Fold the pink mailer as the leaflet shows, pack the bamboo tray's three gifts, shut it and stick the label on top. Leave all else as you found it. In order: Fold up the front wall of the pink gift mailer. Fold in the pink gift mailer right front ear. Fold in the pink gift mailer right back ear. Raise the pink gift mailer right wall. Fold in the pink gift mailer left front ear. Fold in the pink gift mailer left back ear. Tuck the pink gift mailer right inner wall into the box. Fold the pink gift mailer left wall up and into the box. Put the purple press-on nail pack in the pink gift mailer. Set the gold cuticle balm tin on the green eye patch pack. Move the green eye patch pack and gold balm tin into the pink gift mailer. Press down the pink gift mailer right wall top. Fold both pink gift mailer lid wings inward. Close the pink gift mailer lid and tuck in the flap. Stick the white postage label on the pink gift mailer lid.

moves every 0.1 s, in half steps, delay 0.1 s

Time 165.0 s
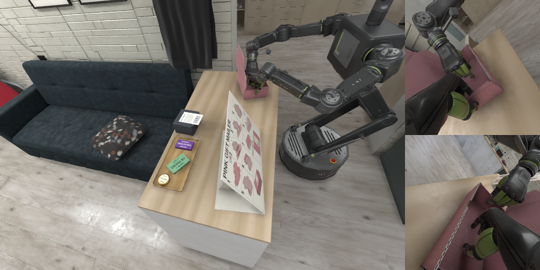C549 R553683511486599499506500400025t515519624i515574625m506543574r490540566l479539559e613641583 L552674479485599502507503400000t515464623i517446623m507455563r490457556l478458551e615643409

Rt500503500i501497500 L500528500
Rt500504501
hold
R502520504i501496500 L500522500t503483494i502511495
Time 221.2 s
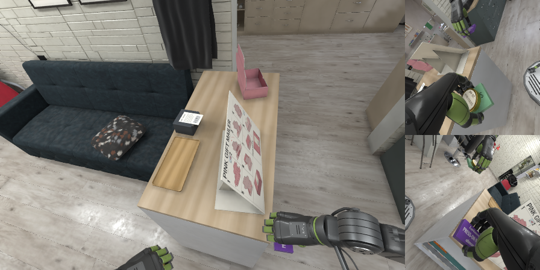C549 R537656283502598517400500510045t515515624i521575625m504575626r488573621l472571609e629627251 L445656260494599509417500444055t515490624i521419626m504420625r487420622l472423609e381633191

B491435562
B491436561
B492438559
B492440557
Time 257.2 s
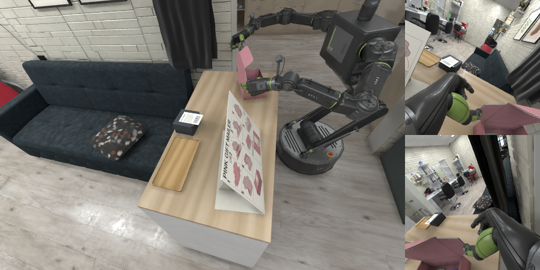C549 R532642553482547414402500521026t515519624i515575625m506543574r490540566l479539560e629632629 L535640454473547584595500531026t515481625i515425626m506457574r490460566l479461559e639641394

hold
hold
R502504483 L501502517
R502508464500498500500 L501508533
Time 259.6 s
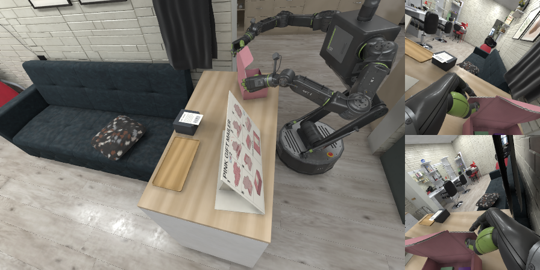C549 R532646539484547413402500518004t515533625i516560626m506543574r490540566l479539560e623634624 L535644467472547584595500532000t515464625i516445626m506457574r490460566l479461559e636644398

Rt500505500i500495500 Lt500494500
Rt500505500i500495500 Lt500498499i500503499
Rt499505500i500494500 Lt501494498i501507498m500500499r500500499l500500499
Rt500506500 Lt501491496i502512496m500500497r500500497l500500497
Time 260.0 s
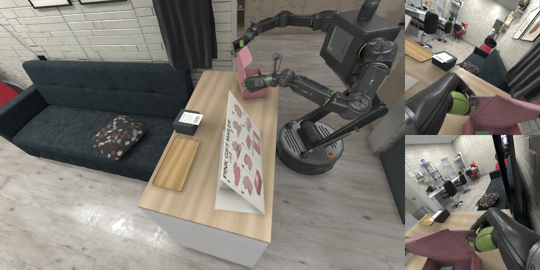C549 R532646539484547413402500518000t515538625i516555626m506543574r490540566l479539560e623634624 L535644467472547584595500532000t515462625i517447626m506457574r490460566l479461559e636644398

Rt500503499 Lt501490497i502512496l501500497
Rt500507497i501493497m500500499r500500498l500500499 Lt501489497m500500497r500500497
Rt501510495i502489495m500500497r500500497l500500497 Lm500500497r500500497l501499498
Rt501511496i502490496l501500497 Lt501489496m500500497l501499498
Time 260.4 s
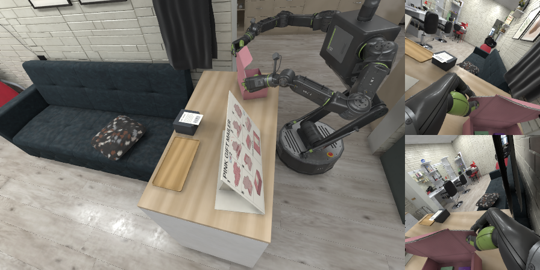C549 R532646539484547413402500518000t515539624i516553625m506543573r490540564l479539559e623634624 L535644467472547584595500532000t515462625i517449626m506457570r490460562l479461556e636644398

Rt501511496i502490496m500500497r500500497 Lm500500497r500500497l500500498
Rt501511497m500500497r500500497l501501497 Lm500500497r500500497l500500498
Rm500500497
Rm500500497r500500497l500500498 Lm500500497r500499498l500499498
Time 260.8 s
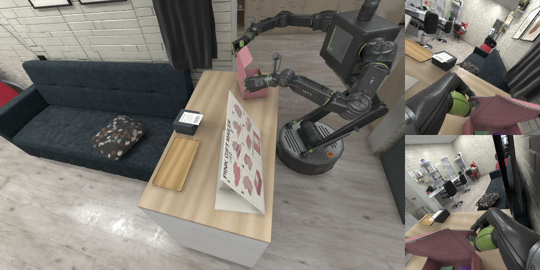C549 R532646539484547413402500518000t515540624i517553625m506544569r490540561l479540555e623634624 L535644467472547584595500531000t515462624i517449626m506456567r490460559l479460554e636644398

Rm500500497r500500497l500500498
hold
Rm500500497r500501498l500501498 Lm500499498r500499498l500499499
R508498499500508500500e502492504 L507498501498490499500
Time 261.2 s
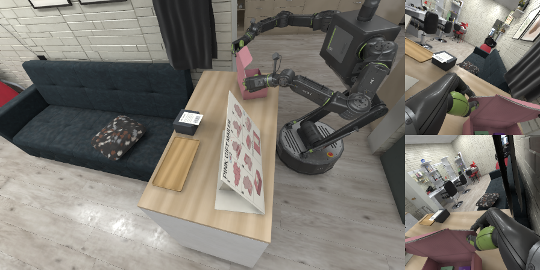C549 R532646539484547413402500518000t515540624i517553625m506544566r490540558l479540553e623634624 L535644467472547584595500531000t515462624i517449626m506456564r490459558l479459552e636644398

R520500496503520500500 L519498503497476497500
R528500495504530498500m500501498r499501499l500501499 L527498505497466500500r499498499
R528500495503534500500 L528498508497462500500
R525500493501534498500 L526498509497462500500
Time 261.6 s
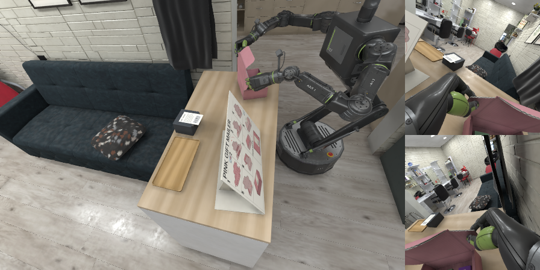C549 R536646539467549419407500538000t515541624i517554626m506545563r490541557l478541552e625635626 L539644467455549575586500552000t515462624i517449626m506455563r490457556l478459551e637646397

R525500490501534498500t502509497r500501499 L526498512497462500500e483508520
R527500487504534498500 L527498518497462497500
R530500484504534498500 L530498523497464497500
R532502478503534497500 L530500529497464497500
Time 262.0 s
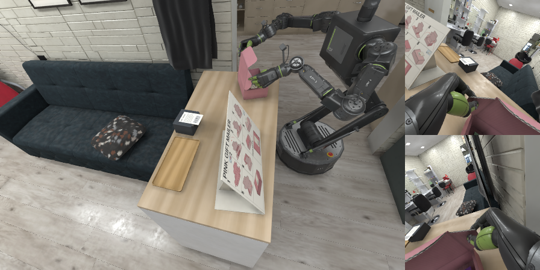C549 R539646539450551430419500558000t514541624i517555626m506545563r490542556l478542551e623637623 L543645469439551560570500572000t514461624i517448626m506455563r490457556l478459551e634648401

R532504472503534497500 L530502536495464496500
R531504464504532495500 L529502546495468493500t504491498
R531506458504530493500e447500427 L524504555495472490500
R528508453505528491500e448496423 L522508551497480492500
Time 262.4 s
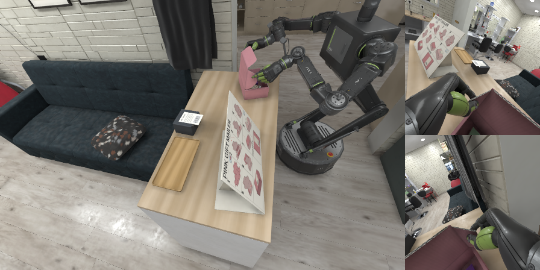C549 R545647535435553446436500577000t515542624i517555626m506545563r490542556l478542551e615639614 L548645476427555541549500587000t516462624i517448626m506455563r490457556l478459551e624650412

R522510447506522490500 L523516538497492495500
R521514455507512492500 L523524525497500495500t499491497i502514495
R525520471 L525530517
R526526485t500508498i502484495r500501499 L525534511
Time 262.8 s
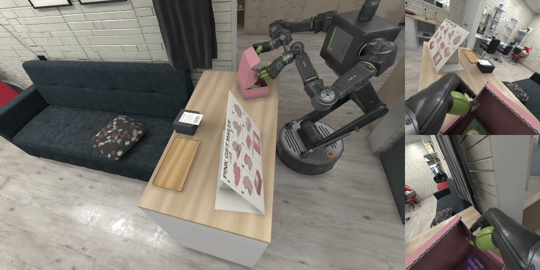C549 R550649527430558458448499586000t517541624i516559627m506545563r490542556l478542551e606638599 L553648481426558533541501591000t518461625i516444627m506455563r490457556l478459551e619650422

R525528493500494497500 L522538508e511516491
R522530493 L520540507t497492497i502516495e511516491
R520532496 L517540504e512518489
R518532497 L511534502
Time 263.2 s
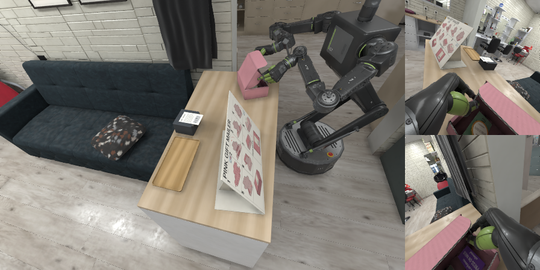C549 R555655527430558458448499585000t516540625i516558627m506545563r490543556l478542551e607643599 L558655481426558533542501591000t516462625i516445626m506455563r490457556l478459551e621654420

R518532497
R515526497
R510516498 Lt500488496
Rt497508497i503484495 L503500505501504498500
